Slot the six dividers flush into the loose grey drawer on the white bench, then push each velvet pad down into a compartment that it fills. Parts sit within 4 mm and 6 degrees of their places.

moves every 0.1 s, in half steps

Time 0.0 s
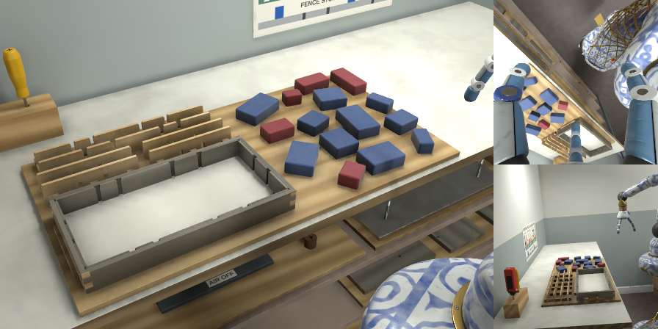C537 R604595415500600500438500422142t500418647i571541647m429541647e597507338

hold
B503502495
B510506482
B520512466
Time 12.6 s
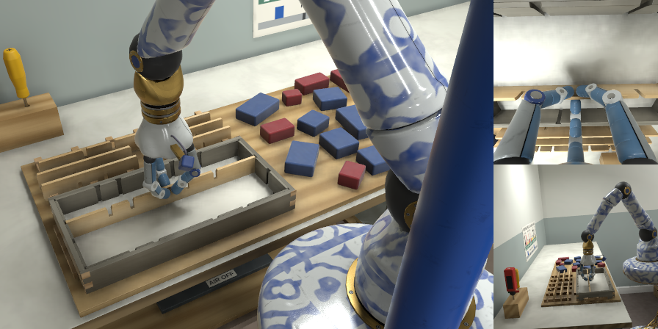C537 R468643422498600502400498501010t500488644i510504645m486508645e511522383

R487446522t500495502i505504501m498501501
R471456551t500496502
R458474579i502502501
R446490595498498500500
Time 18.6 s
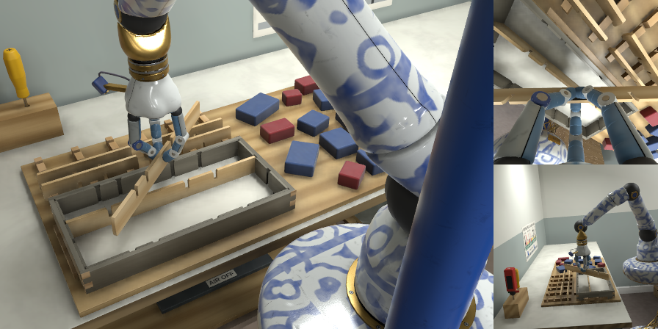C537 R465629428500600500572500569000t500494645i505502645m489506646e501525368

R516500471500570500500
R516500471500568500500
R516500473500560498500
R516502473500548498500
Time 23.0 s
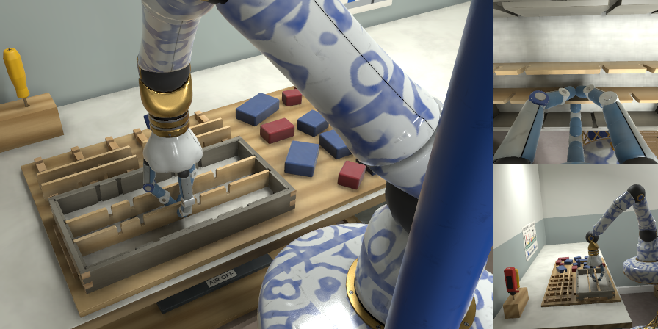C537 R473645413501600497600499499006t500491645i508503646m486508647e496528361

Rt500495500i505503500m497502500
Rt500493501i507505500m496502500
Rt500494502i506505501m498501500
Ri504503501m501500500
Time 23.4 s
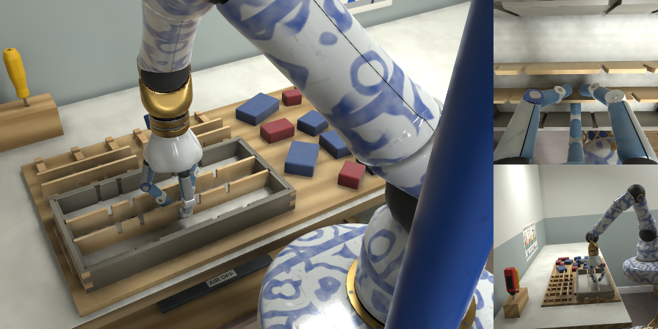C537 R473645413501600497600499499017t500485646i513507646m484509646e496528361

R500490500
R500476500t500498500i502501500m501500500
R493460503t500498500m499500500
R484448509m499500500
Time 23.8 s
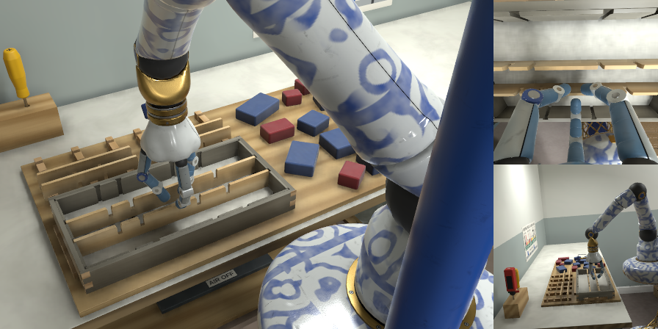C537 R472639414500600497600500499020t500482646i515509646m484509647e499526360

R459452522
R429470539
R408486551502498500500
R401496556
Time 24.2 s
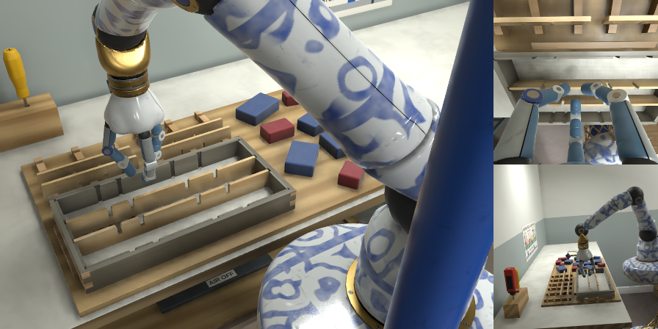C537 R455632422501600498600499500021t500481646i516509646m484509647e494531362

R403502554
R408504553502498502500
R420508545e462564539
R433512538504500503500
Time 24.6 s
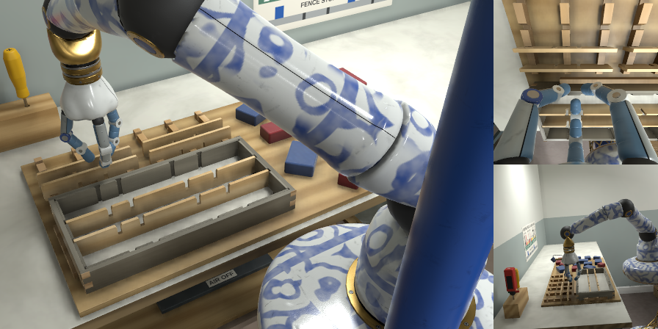C537 R438633432501600498600499501021t500481646i516509646m484509647e483545372

R452514527
R473516515
R486514507
hold
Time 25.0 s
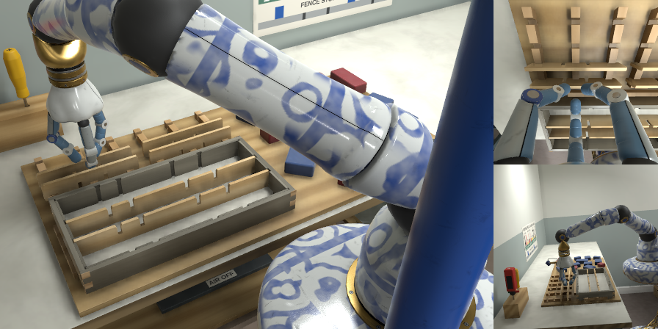C537 R431636436501600499600499501021t500481646i516509646m484509647e480553376

hold
hold
R500506500
R500514502500498502500
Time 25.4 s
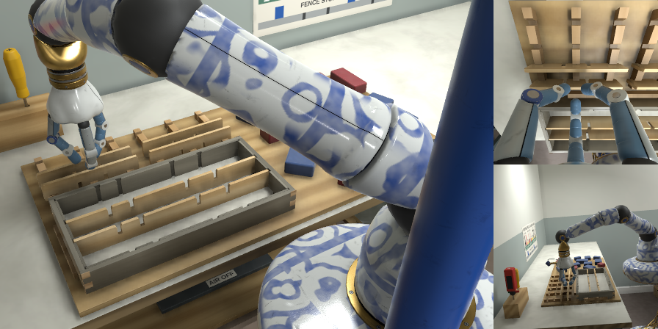C537 R430637436500600499600500501021t500481646i516509646m484509647e480553376

R500520502
R500524500
R500524500
R502522500t500502500i498499500m502499500
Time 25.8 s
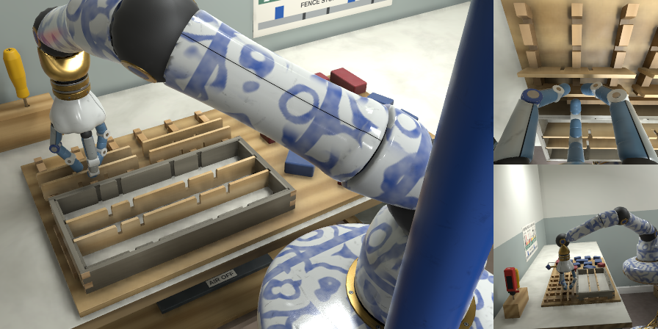C537 R430642436500600499600500501021t500481646i516509646m484509647e479555377

R502516500t500505500i496498500m504498500
R500510500m504498500
Rt500505500i496498500m505498500
Rt500505500i496498500m505497500
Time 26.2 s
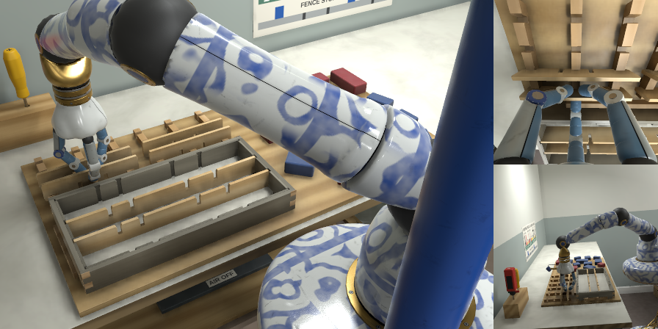C537 R430644436500600499600501501011t500487647i512507646m488507647e479556377

Rt500505500i496498500m505497500
Rt500505500i496498500m500500499
Rt500506500i500501500
Rt500506500i501501500
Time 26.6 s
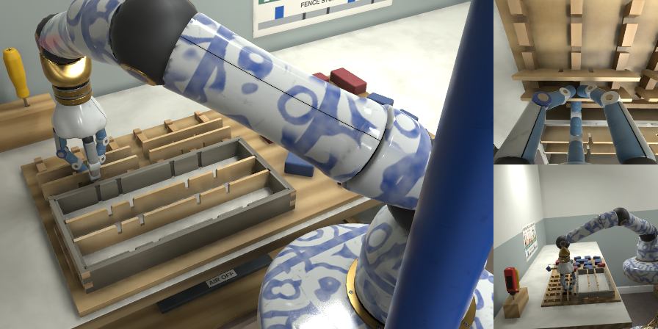C537 R430644436499600499600501501007t500492648i510506647m487508647e479556377

Rt500506496i492496496m511493495
Rt500515489i479488486m524485485
R500498500t500523482i470482474m534480473
R500482500t500525481i470483472m535479469
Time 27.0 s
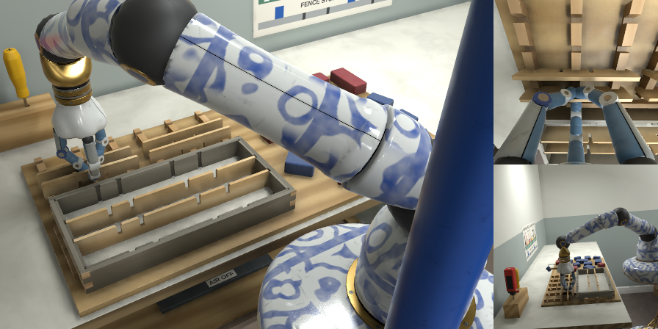C537 R430644436500600499600500501001t500494645i506502644m489507647e479556377

R500464498i471484474m534479470
R504442493
R507430485
R514448472500492500500
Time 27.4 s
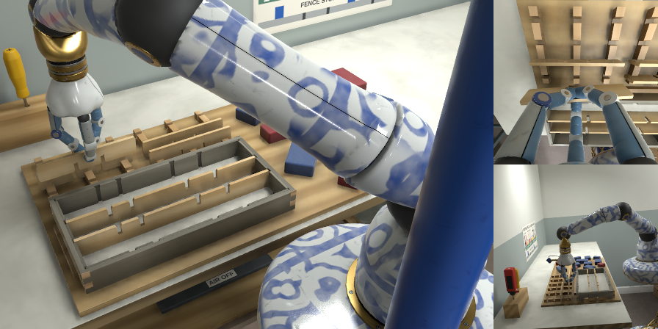C537 R431631434499600500600501502000t500494645i506502644m490507646e482549375

R520474461500478500500
R520490459500458498500
R518496463500440498500
R517498465500430498500e518470479
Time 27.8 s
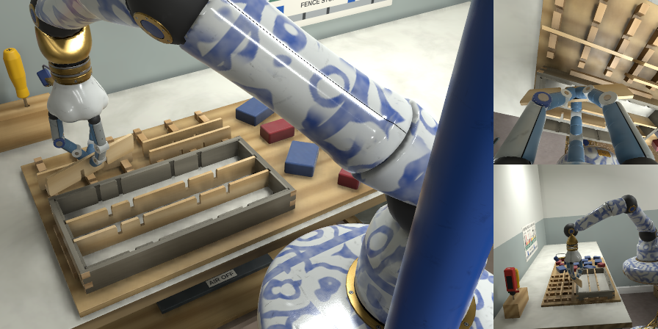C537 R436629425499600500593501538000t500494645i506502644m490507646e486540369

R517498465500428500500e520470482
R518500463500428500500
R517500465500428498500
R517498465500428498500
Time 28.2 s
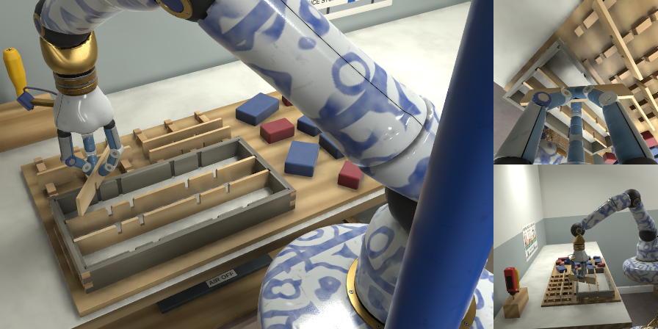C537 R440629417499600500558500581000t500494645i506502644m490507646e491534365

R517498465500430500500
R517500465500430500500
R517502465500432498500
R517504465500448498500
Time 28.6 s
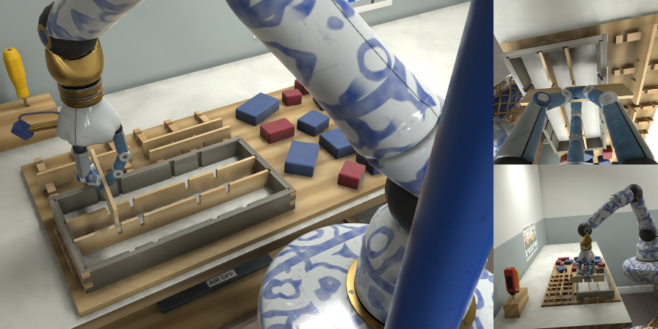C537 R444630409499600501510500599000t500494645i506502644m490507646e497527364

R517506465498466500500
R514512470498482500500
R511516478
R506510489
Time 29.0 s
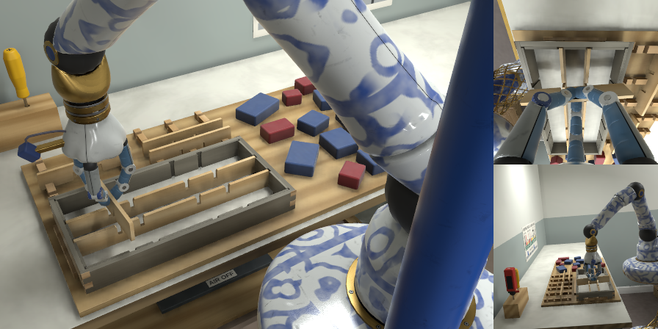C537 R447633403499600500498500600000t500494645i506502644m490507646e500525363

hold
hold
hold
R500502498507508495500
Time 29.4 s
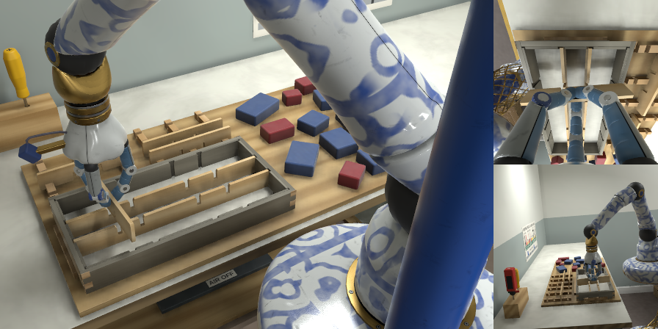C537 R447633404500600500500500600000t500494645i506502644m490507646e500525363

R500506498512514492500
R498510498507510495500
R500514500
R502514500
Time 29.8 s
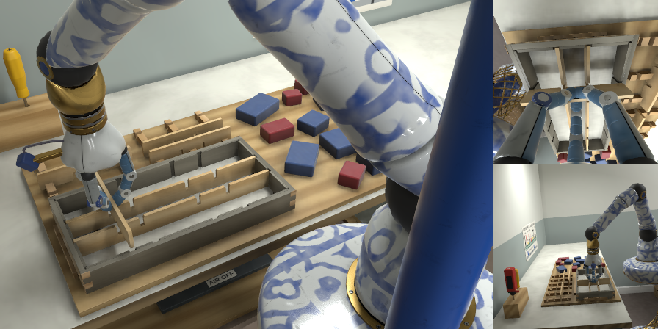C537 R447635403503600505506495600000t500494645i506502644m490507646e498527360

R500512500
R500514500
R500514500
R500510500
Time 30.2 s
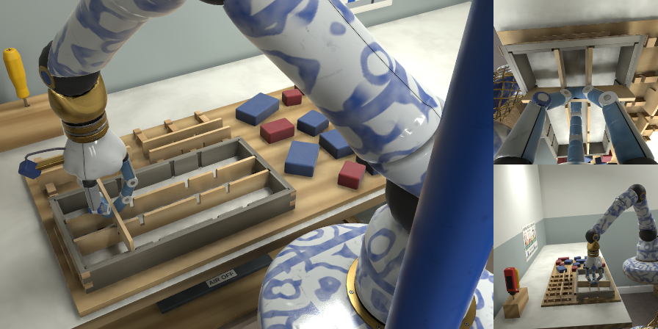C537 R447638403503600505505495600000t500494645i506501644m490506646e496528360

R500504502
hold
Rt500525482
hold
R500500500
hold
R500500500496500497500
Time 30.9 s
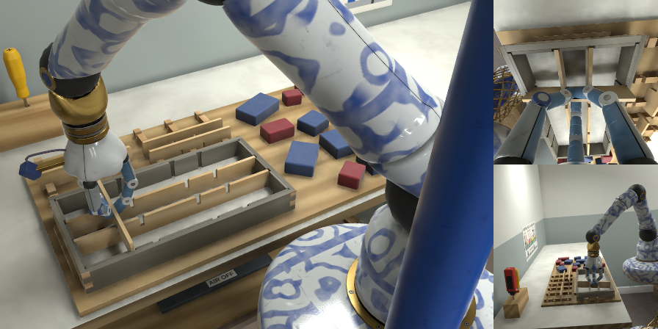C537 R447638403503600505505495600000t500494645i506501644m490507646e496528360

R500500500493500495500
hold
hold
R500498500498500500500
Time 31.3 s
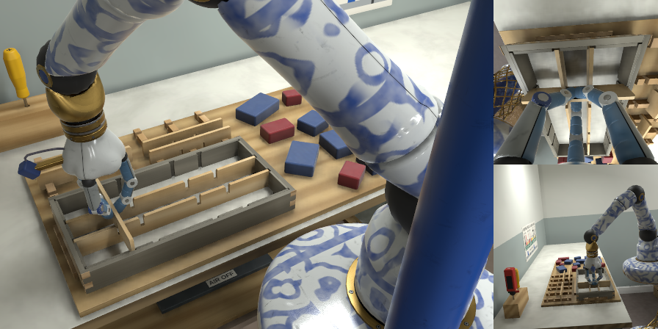C537 R447638403505600502505498600000t500494645i506501644m490507646e495529361

hold
hold
R500502500
R500506502498502500500
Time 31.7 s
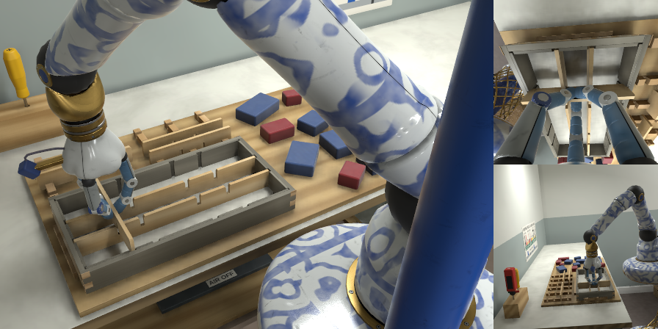C537 R447639403506600501506499600000t500494645i506501644m490507646e495529362

R500510502
R500514500
R500514500
R502512500t500519488i477488482m527484480
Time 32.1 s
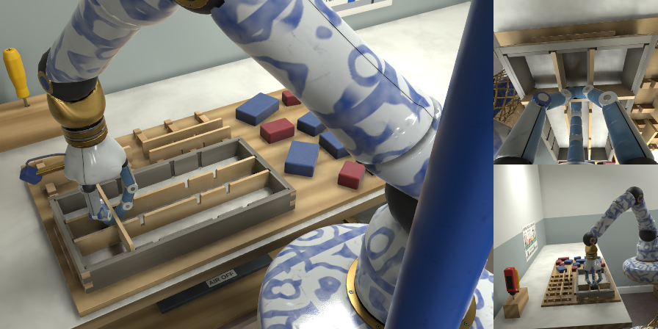C537 R447642403506600500506499600000t500494645i506501644m490507646e494531363

R502510500t500507496i492496495m510494495
R500508500t500499500i501500500m499500500
R500506500t500499500i501500500m499500500
R500502500t500498499i501501499m499500499
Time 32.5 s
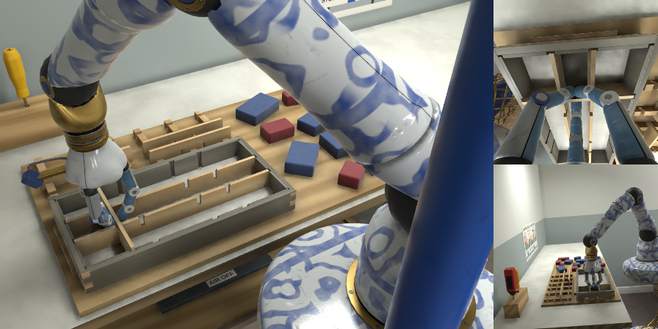C537 R447643403506600500506499600005t500491646i507502645m488508647e493531363

R500498500t500498499i502501499m499500499
R500496500t500497499i503502500m497501499
Rt500498500i504503500m497501499
Rt500498501i503502501m498501500
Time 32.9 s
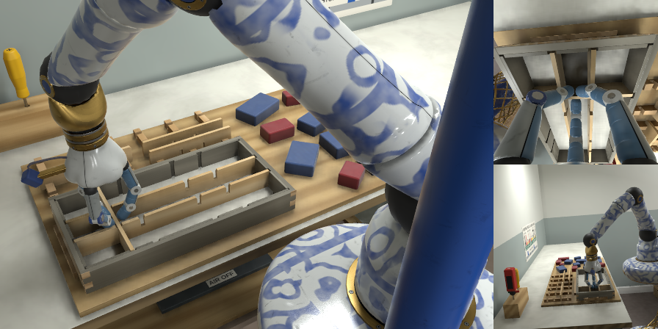C537 R447643403506600500506499600010t500488645i510503644m485509646e493531363

Rt500498501m501500501
Rm502499500
R500496500t500499500i502502501
R500484500
R499470504t500497500i503503501m498501500e508492489
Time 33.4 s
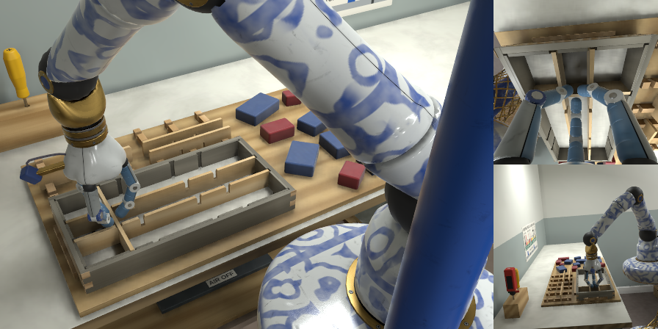C537 R447640403506600500506499600012t500486646i512505645m487508646e494530363

R493462515502508500500t500496500i503503501e505496493
R487462526502518500500i503503501
R482472539502538500500t500498500
R476482548502556502500i502502501m499500500
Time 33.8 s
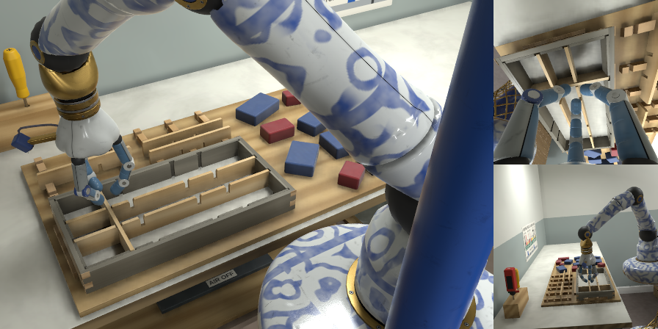C537 R443633410505600501528498596019t500482646i515508646m485510647e494531363

R473492552502564502500t500499501
R475496554504566503500
R475498554504566503500
R475500552501568504500
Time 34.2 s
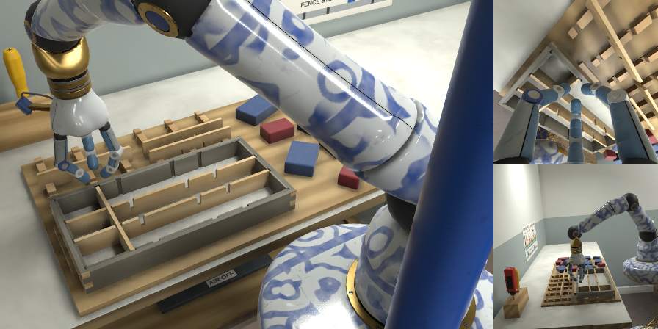C537 R437632422504600500571497570021t500482647i516509646m484509646e487538367

R475502552501568504500
R475502552504566503500
R475502554504566503500
R475504552501564504500
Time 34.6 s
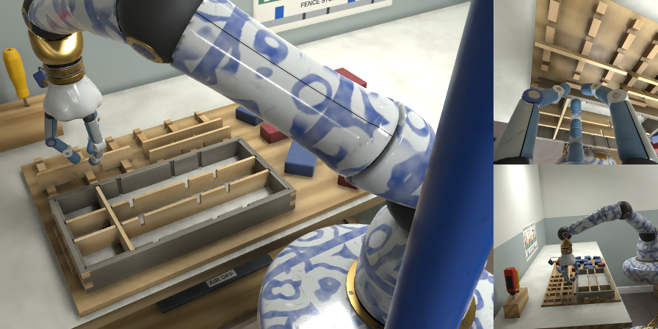C537 R431633434502600500597498526021t500482647i516509646m484509646e482548374

R475506552501554504500
R476510548502540502500
R482514537500520502500
R491514523500506502500
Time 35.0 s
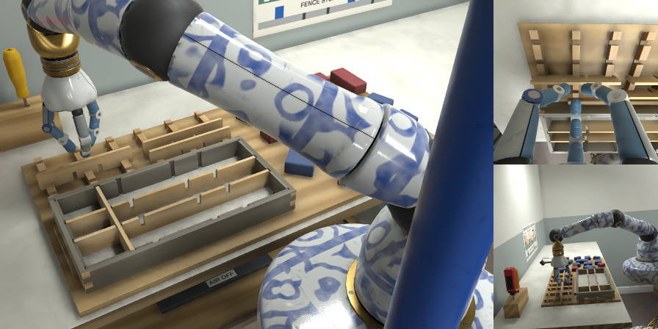C537 R427635443501600499600499501021t500482647i516509646m484509646e480558384

R496508511
hold
hold
hold
R500506500502500502500
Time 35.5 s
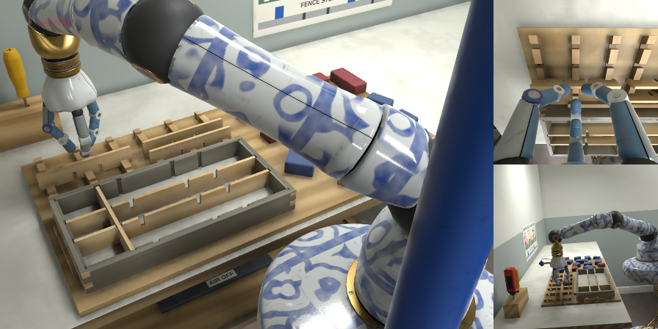C537 R426636444501600499600499501021t500482647i516509646m484509646e480559385

R500516500
R500522500
R500526500
R500526500
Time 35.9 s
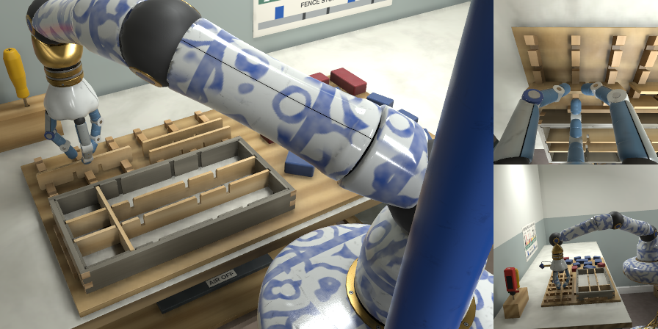C537 R426640444500600500600500501021t500482647i516509646m484509646e479561385

R500522500t500504499i498499500m502499500
R500514500t500506499i496498500m504497500
R500510500e495508493
Rt500504500i496498500m504497500
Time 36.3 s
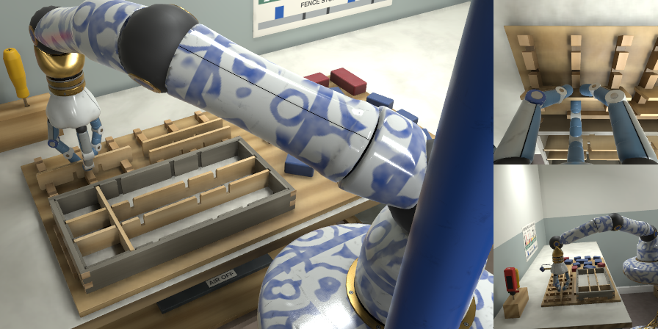C537 R426644444500600500600500501013t500487646i513508646m487507647e478563385

Rt500504501i496498500m504498500
Ri496497500m501500500
Rt500505500i496497500
Rt500506499i495497500m500500499
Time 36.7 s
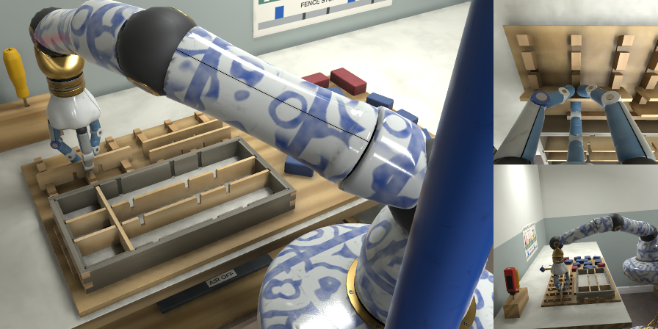C537 R426644444500600500600500501008t500490647i510505647m487507647e478563384

Rt500506499i495498500
Rt500502499i498499499m503498499
Rt500511493i487492490m516490491
R500496500t500520486i475486479m528484480
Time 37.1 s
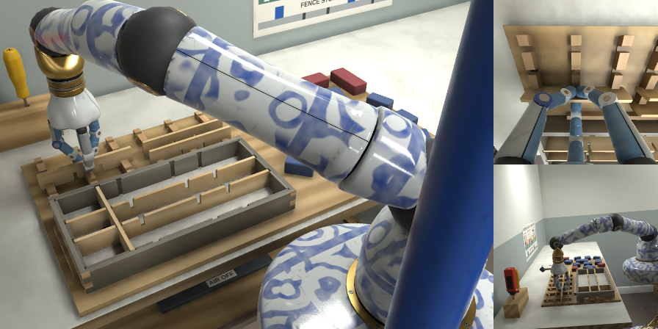C537 R426644444500600500600500501003t500493647i507504646m488508647e478563384

R500482500t500527480i468482470m534480470
R502464498i470483471
R505442493t500525482m533480472
R511430486500498500500i470483472
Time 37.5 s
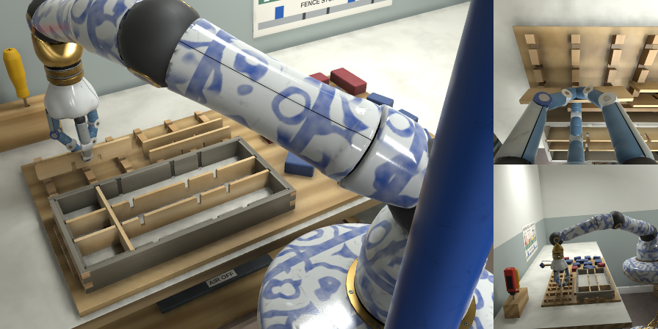C537 R426637443499600500600501501000t500495645i505503645m489507646e479559383

R524448472500490500500
R533474460500480498500
R533490456500460498500
R533496458500440498500
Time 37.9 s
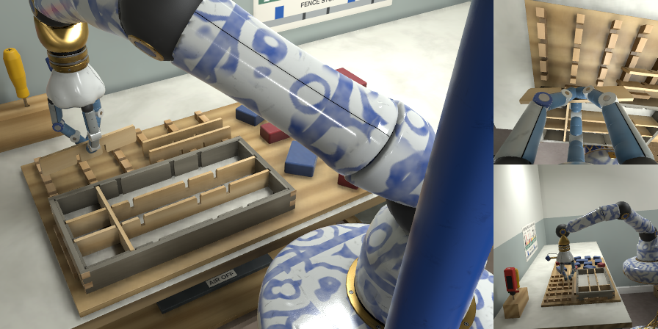C537 R433629435499600501598501519000t500495645i505503645m489507646e483547375

R535498460500430498500
R533498460500428498500
R531498457498428498500
R533500458498428498500e529464479
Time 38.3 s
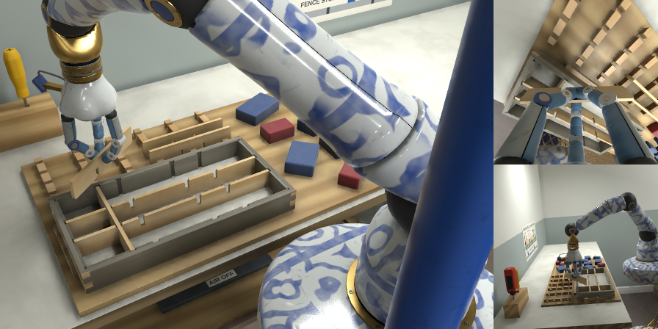C537 R440629426499600500574500567000t500495645i505503645m489507646e490536370

R533500460500430498500
R531498459500430498500
R532498462500430500500
R532500462498432500500
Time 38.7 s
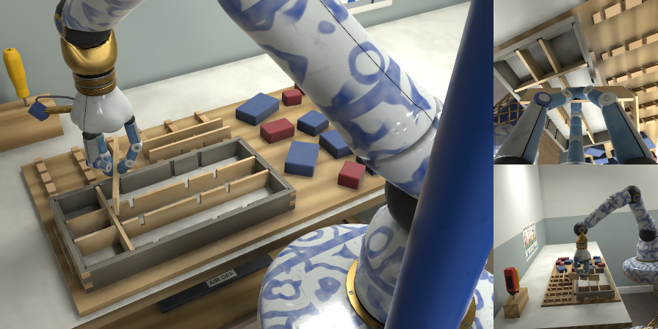C537 R447630417499600501529500596000t500495645i505503645m489507646e497528366

R533504460498446498500
R530508461500464498500
R525512468500482498500
R516514479
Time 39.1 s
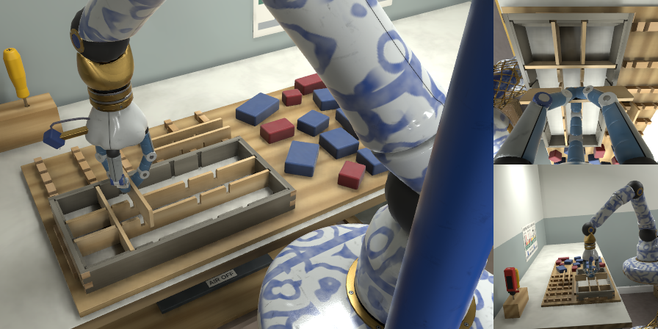C537 R454631409499600501499499600000t500495645i505503645m489507646e504523364

R508510491
hold
hold
R500502500500504498500
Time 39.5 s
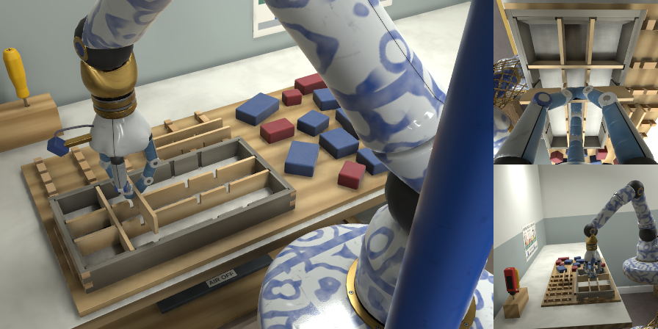C537 R455633408500600501499499600000t500495645i505503645m489507646e504523364

R500506500503506496500
R500512498
R500514498
R500514500
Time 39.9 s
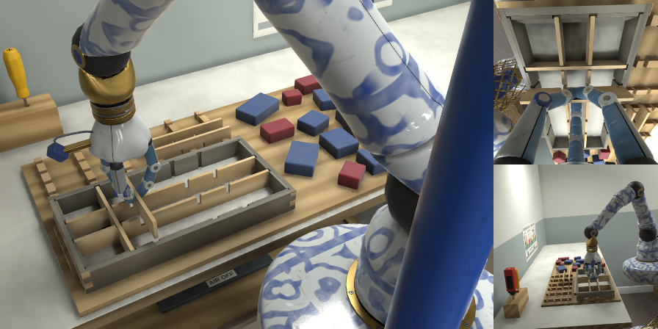C537 R455635408502600502501498600000t500495645i505503645m489507646e502524363

R500512500
R500514500
R500516500
hold
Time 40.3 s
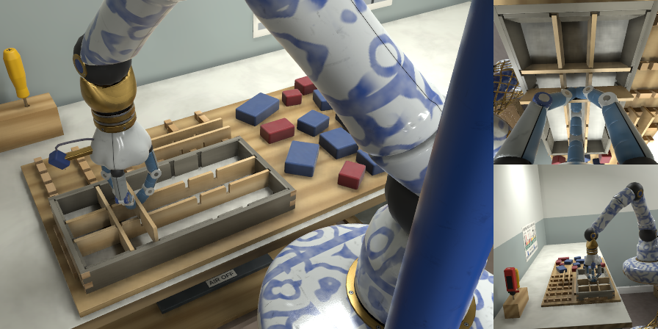C537 R455638408502600502502498600000t500495645i505503645m489507646e500525364

hold
hold
R500502500502502498500
R500506502
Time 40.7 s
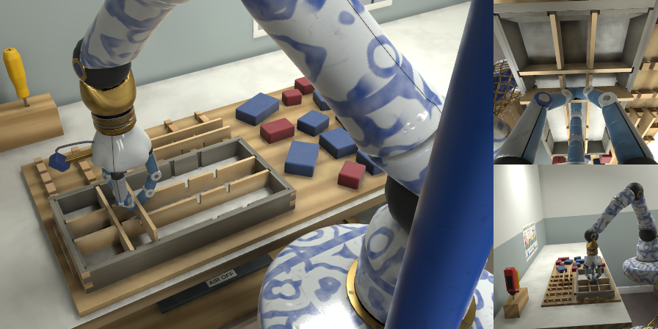C537 R455639408502600503502497600000t500495645i505503645m489507646e500525364

R500510502
R500514500
R500514500
R500514502t500520487i476487480m526485481
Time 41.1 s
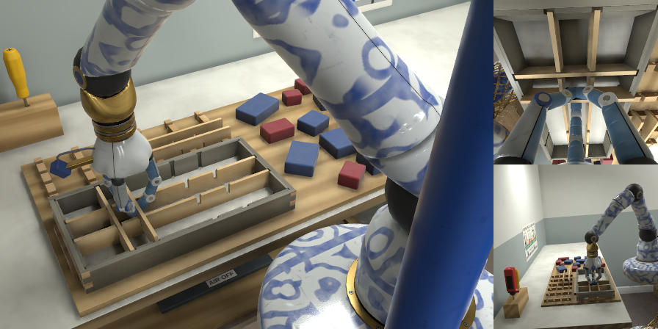C537 R455642408502600503502497600000t500495645i505503645m489507646e498527364

R500512502t500507496i491495494m510494495
R500510502t500499500i501500500m499500500
Rt500499500i501501500
Rt500499500i501501500m499501500
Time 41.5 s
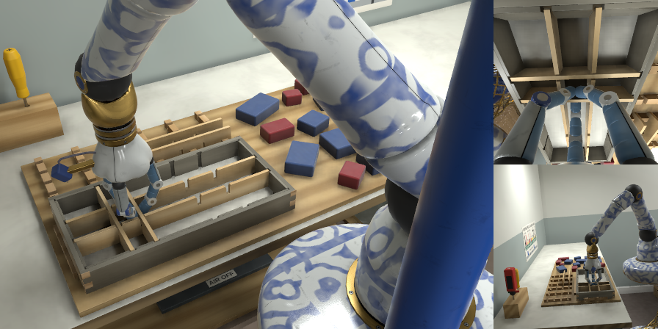C537 R455644408502600503502497600005t500492646i507503646m487508647e497528365

R500498500t500499499i502502500m499501499
R500496500t500495499i505504500m497502499
Rt500494500i507505501m496502500
Ri508506501m497502500
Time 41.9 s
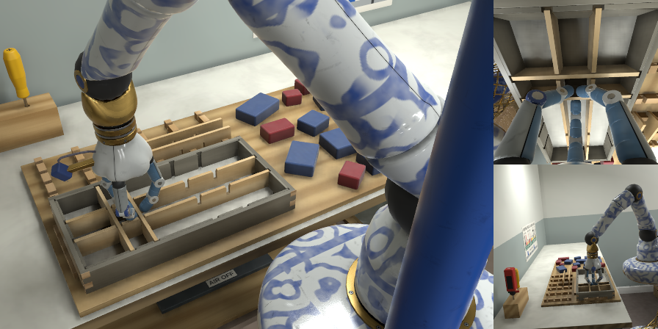C537 R455643408502600503502497600012t500487646i510505645m484509646e498527364

Rt500497501i508506502m500500501
Rt500496501i508507503m502499500
R500498500m503498500
R500486500t500495502i508507504
